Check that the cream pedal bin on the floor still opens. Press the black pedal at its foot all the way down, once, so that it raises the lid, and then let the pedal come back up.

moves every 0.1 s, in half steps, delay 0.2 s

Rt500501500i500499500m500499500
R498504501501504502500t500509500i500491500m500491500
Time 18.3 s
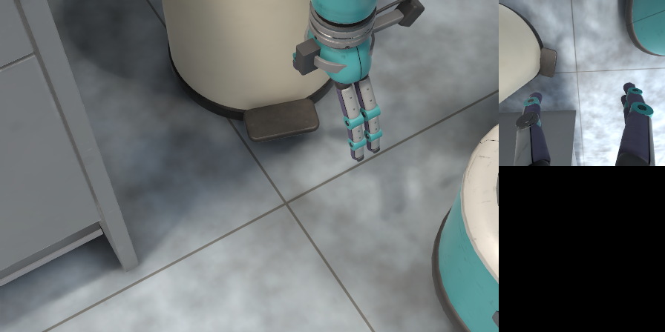C560 R520682370500600500550500414106t500437622i510562623m490562623e545566357

R496508501504510505500t500512500i500488500m500488500
R495514504505518509500t500511500i500489500m500489500
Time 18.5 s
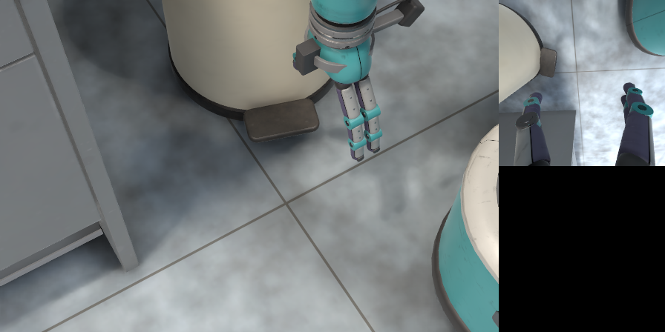C560 R520682370500600500550500413106t500437622i510562623m490562623e545566357

R492520507506524513500t500509499i500490499m500490499
R490526509507530515500t500507499i500490499m500490499
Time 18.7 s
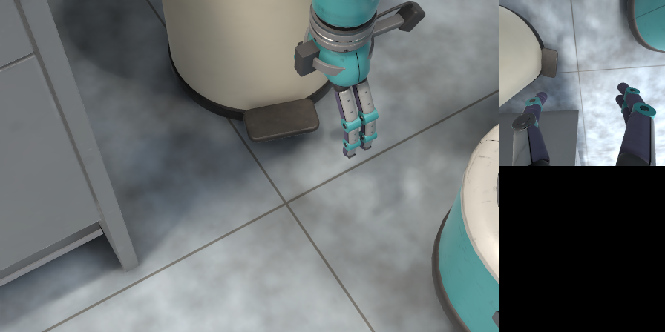C560 R520683371498600502546503411093t500446623i510553624m490553624e545566357

R490528509505532517500t500506500i500489500m500489500
R488528510503532518500t500506500i500488500m500488500
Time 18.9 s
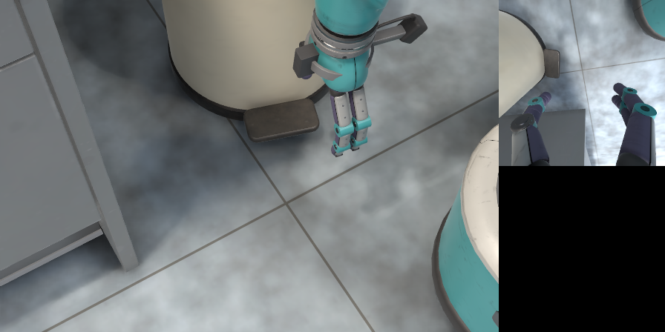C560 R519686371493600504537507407082t500451622i510547623m490547623e544567357

R489528512501532518500t500507500i500488500m500488500
R490530514500532519500t500507500i500489500m500489500
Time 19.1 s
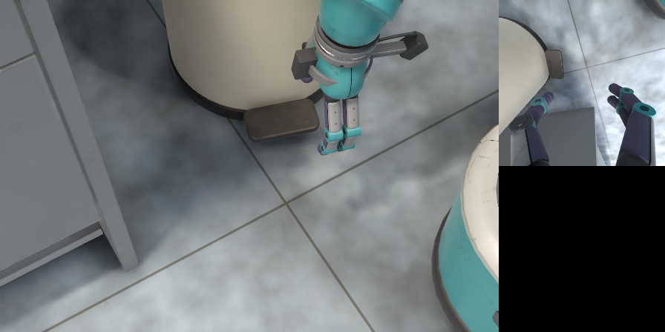C560 R517689373487599507524510404073t500454622i510541623m490541623e544570358

R490530514498532520500t500508500i500495500m500495500
R489528512496532522500t500508500i500496500m500496500
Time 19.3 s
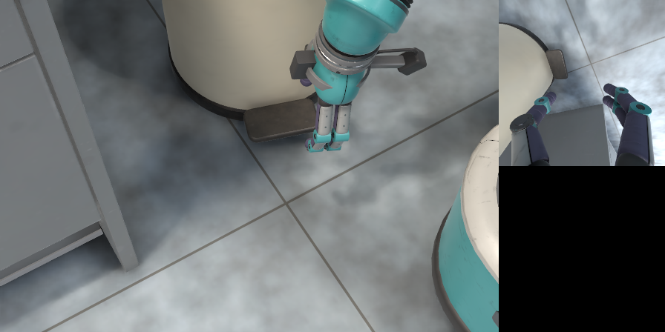C560 R516692374482598510512512401062t500458622i510534623m490534623e543572359

R490528514496530522500t500508500
R490530516494530521500t500501500i500495500m500495500
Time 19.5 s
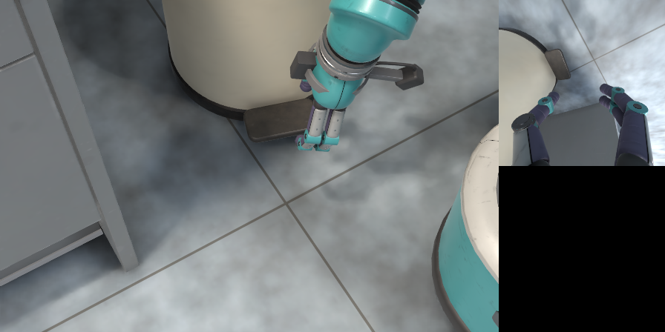C560 R515695375476596511499511401054t500462622i510531623m490531623e543576361

R490532516492530521500t500510498i500489498m500489498
R490532516492530521500t500503500i500498500m500498500
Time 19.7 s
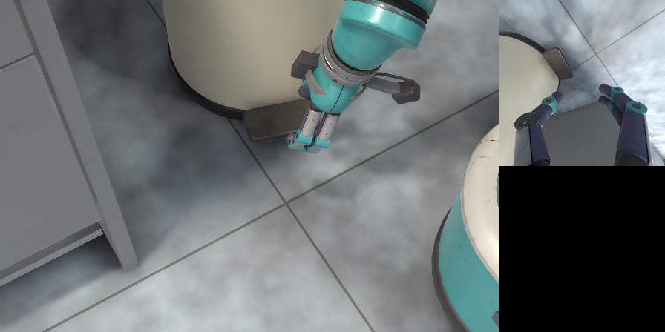C560 R514697376471595512490510401049t500466622i510530623m490530623e543579362

R490532516492528521500t500512498i500494499m500494499
R490532516490528522500t500499501i500506501m500506501
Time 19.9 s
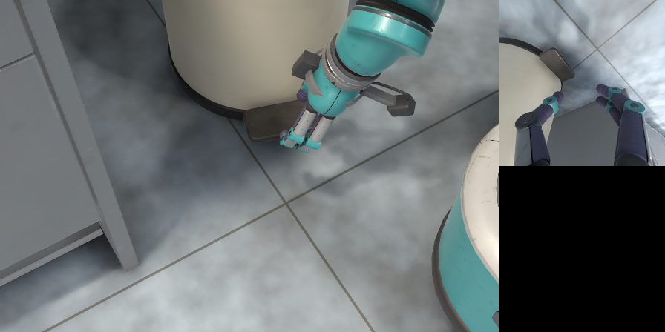C560 R512702379464592513476504403040t500470622i510524622m490524622e543583364

R491530517491528524500
R491530517489526524500
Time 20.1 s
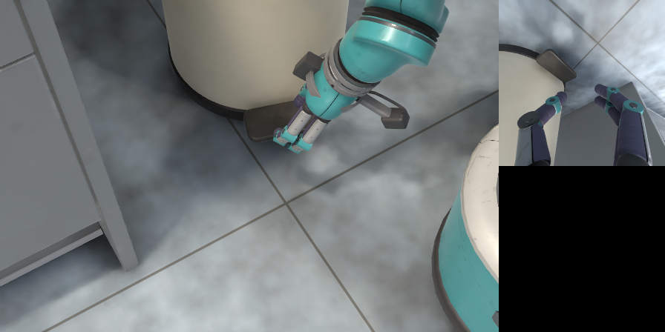C560 R511705380458590514466499406035t500474621i510523623m490523623e543588366

R491532517489524524500
R491532517491522524500t500499500i500501500m500501500
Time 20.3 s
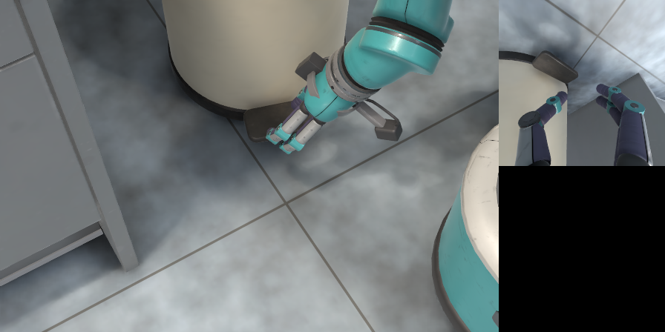C560 R510708382452586515457492410041t500472622i510527623m490527623e544593368

R492528515490520522500
R493522512491516517500
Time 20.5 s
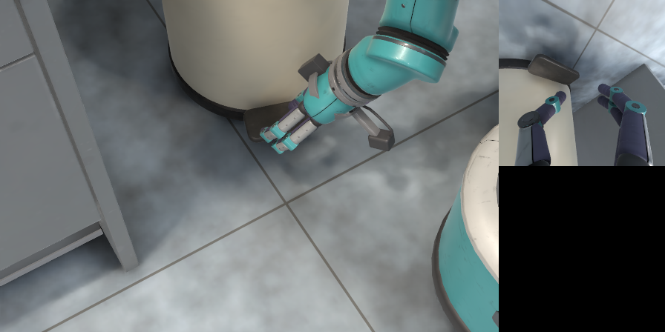C560 R509712384446582516450484415043t500471622i510529623m490529623e546598370

R496514507495512512500
R497508505498506507500
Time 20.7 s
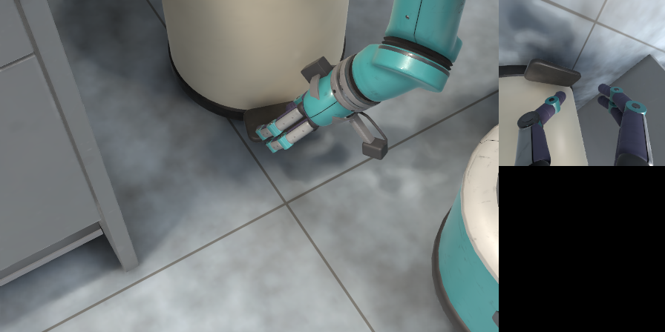C560 R508715386441579517446476419044t500470622i510529623m490529623e547604371

hold
hold
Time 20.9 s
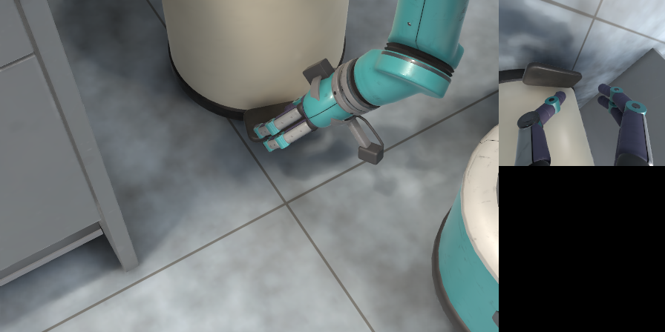C560 R507716386439577518444473422044t500470622i510529623m490529623e548606371

R500502500
R497508503
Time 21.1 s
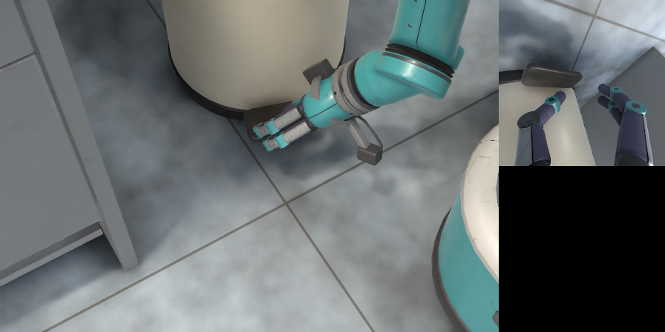C560 R507716387438576518444473422044t500470622i510529623m490529623e548607371

R492514507
R492518507
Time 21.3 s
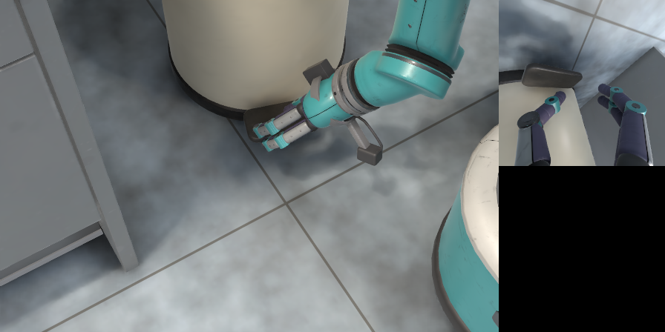C560 R507716387438576518444473422044t500470622i510529623m490529623e548607371

R493520504
R493522504
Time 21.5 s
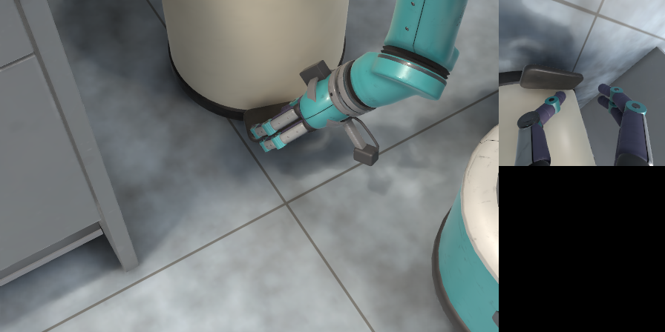C560 R506718387438576518444473422044t500470622i510529623m490529623e549609371

R495522504
R498522501
